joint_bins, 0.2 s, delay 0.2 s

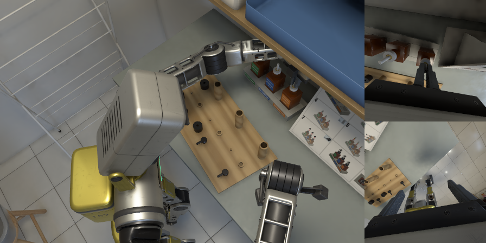R joints 128 38 -99 104 -58 97 -114, 379 -138 1209, 0 0 -100, 0 -100 0, 110. L joints 81 30 -64 43 69 -98 35, 600 322 1013, 0 0 -100, 42 -91 0, 7. Torso joints 470. Base. Camera 242 -325 2049, -6 48 -88, 98 -12 -13

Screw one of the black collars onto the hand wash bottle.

128 128 128 128 128 128 128 255 129 128 128 128 128 127 128 48 128 128 128 128
